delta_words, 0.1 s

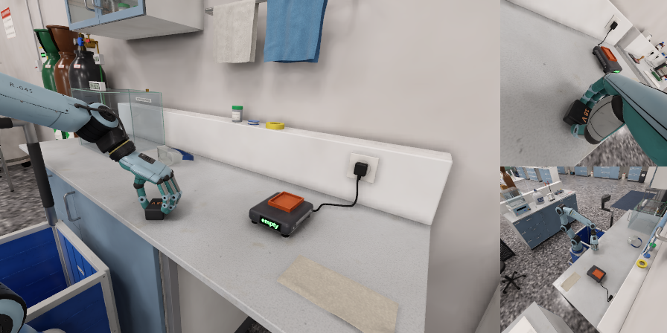R -245 335 606, 0 100 0, 99 0 12, 44, tips 19 23 148, 25 86 149, 5 85 149, -15 85 145, -33 82 130. Camera 366, 2 33 94, 100 -5 0

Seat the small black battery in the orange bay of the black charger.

R right 15 up 15 away 1 close 15t500526494i499485497m500492498r500497499l500500500
